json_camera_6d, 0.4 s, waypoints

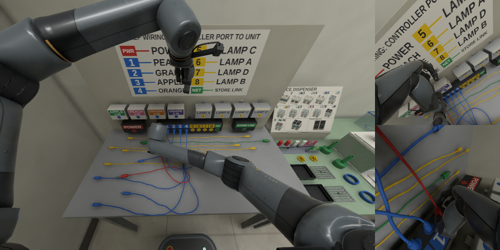R -159 43 767, 32 -11 94, -92 20 34, 3, tips 14 31 107, 25 56 109, 6 45 63, -14 43 56. L -2 -137 471, 0 72 70, 3 70 -71, 15, tips 17 -24 108, 26 -68 109, 6 -44 75, -13 -41 67. Base. Camera 617, 0 -71 -70
{"right": {"position": [-0.159, 0.043, 0.767], "rotation": [0.226, 0.973, 0.041, -0.919, 0.199, 0.341], "gripper": 0.003, "thumb": [0.014, 0.031, 0.107], "index": [0.025, 0.056, 0.109], "middle": [0.006, 0.045, 0.063], "ring": [-0.014, 0.043, 0.056]}, "left": {"position": [-0.002, -0.137, 0.471], "rotation": [1.000, -0.019, 0.020, 0.027, 0.699, -0.715], "gripper": 0.015, "thumb": [0.017, -0.024, 0.108], "index": [0.026, -0.068, 0.109], "middle": [0.006, -0.044, 0.075], "ring": [-0.013, -0.041, 0.067]}, "base": [0.000, 0.000, 0.000]}

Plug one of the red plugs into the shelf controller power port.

{"right": {"position": [-0.159, 0.038, 0.771], "rotation": [0.228, 0.973, 0.043, -0.920, 0.201, 0.338], "gripper": 0.000, "thumb": [0.021, 0.051, 0.098], "index": [0.023, 0.037, 0.094], "middle": [0.006, 0.045, 0.063], "ring": [-0.013, 0.042, 0.056]}, "left": {"position": [-0.002, -0.137, 0.471], "rotation": [1.000, -0.019, 0.019, 0.027, 0.699, -0.715], "gripper": 0.016, "thumb": [0.017, -0.023, 0.107], "index": [0.026, -0.069, 0.109], "middle": [0.006, -0.044, 0.075], "ring": [-0.013, -0.041, 0.065]}, "base": [0.000, 0.000, 0.001]}
